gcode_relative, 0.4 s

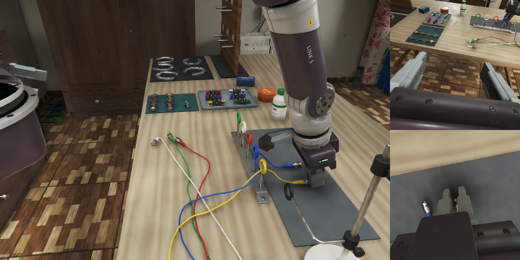R 530 -449 21, 29 -16 -94, -75 -65 -12, 13. L 302 210 175, 73 -60 -32, -66 -74 -11, 94. Camera 1 -507 423, 70 51 -51, 58 -81 -1

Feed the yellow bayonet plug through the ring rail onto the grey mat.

T1 G91 G1 X0.0 Y0.0 Z0.0 A0.0 B0.0 C0.0 S28.5
T2 G91 G1 X-0.2 Y0.3 Z0.0
